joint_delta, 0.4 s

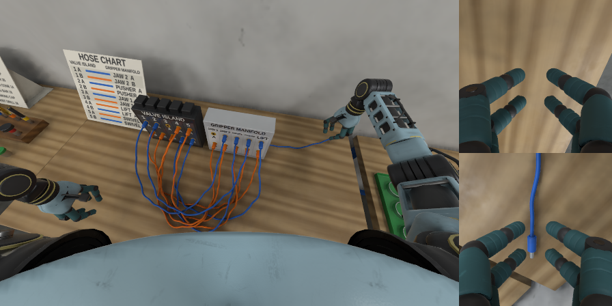R joints 48 45 -34 58 54 -92 -26, 541 -455 905, 0 0 -100, 92 40 0, 22, tips 19 -19 131, 19 19 131, -19 20 131, -19 -20 131. L joints 17 128 -64 133 95 -36 9, 226 454 933, 1 0 -100, -100 8 -1, 23, tips 19 20 131, 19 -19 131, -19 -19 131, -19 19 131. Torso joints 761. Base. Head 0 60. Camera 120 0 1445, 51 0 -86, 0 -100 0

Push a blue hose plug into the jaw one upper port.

R486491500474495530502501t500500500i500501500m500500500r500500500 L499498500499499501501501i500500500m500500500r500500500 B500500500
